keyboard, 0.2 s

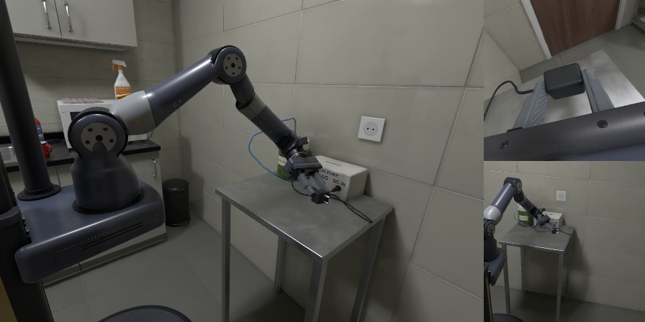R 238 298 634, 32 51 -80, -91 -8 -42, 45. Base. Camera 402, 1 31 95, 100 -3 0

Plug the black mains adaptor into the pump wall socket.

> d21 r17 w6 k7 q11 j2 x10
